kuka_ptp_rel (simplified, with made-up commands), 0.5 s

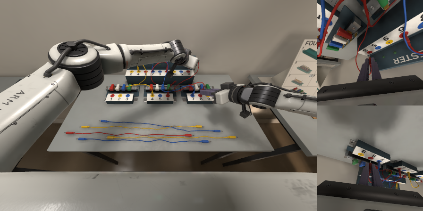R joints 84 72 -106 121 37 -32 53, 534 -241 74, 69 32 -65, -42 91 0, 10. L joints 89 -8 -104 50 69 -34 40, 688 -178 126, 62 -45 -64, 59 81 0, 9. Torso joints 332. Base. Head 0 54. Camera 143 0 491, 58 0 -81, 0 -100 0

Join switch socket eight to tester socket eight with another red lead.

R: PTP_REL {A1 0.09, A2 -0.02, A3 -2.60, A4 -0.57, A5 -4.88, A6 2.17, A7 3.91}
R: GRIP(0.0)
L: PTP_REL {A1 -1.07, A2 0.04, A3 -0.81, A4 -0.10, A5 -1.93, A6 1.22, A7 1.37}
L: GRIP(0.0)
